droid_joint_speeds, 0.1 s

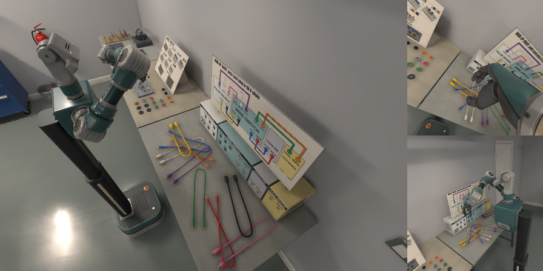R joints 131 -2 -92 112 -88 85 -65, 346 188 1333, 0 3 -100, 100 -1 0, 43, tips 15 18 125, 24 75 126, 6 77 125, -10 40 67, -22 39 60. Torso joints 886. Base. Camera 222 -870 1979, 31 57 -76, 88 -48 1

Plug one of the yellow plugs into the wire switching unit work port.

[-0.61, 0.01, -0.36, 0.08, -0.77, -0.09, 0.21, 0.63, 0.000, 0.030, -0.010, 0.000, -0.034, -0.010, -0.008, -0.016, -0.010, 0.000, 0.000, 0.000, 0.000, 0.000, 0.000, -0.006, 0.000, 0.000, 0.00]
